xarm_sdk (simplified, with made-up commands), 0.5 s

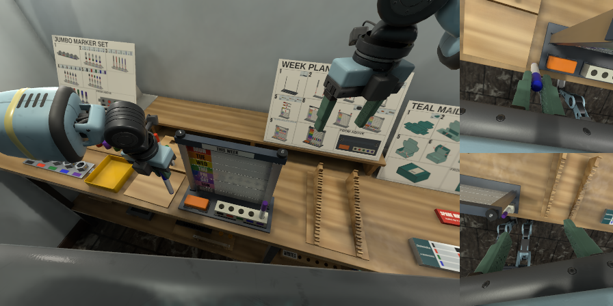R 431 -200 382, 0 -1 -100, 21 -98 0, 80. L 418 218 185, 18 -3 -98, -20 -98 0, 16. Base. Head 4 48. Camera 112 6 626, 67 5 -74, 7 -100 0
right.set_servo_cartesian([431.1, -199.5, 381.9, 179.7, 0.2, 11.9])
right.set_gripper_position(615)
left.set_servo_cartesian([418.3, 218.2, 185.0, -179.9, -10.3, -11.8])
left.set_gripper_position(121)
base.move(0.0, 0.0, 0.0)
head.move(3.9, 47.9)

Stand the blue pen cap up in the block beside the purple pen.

right.set_servo_cartesian([431.4, -199.9, 381.0, 179.7, 0.3, 11.9])
left.set_servo_cartesian([367.2, 77.3, 194.2, -180.0, -9.7, -11.3])
left.set_gripper_position(0)
base.move(0.1, 0.1, 0.0)
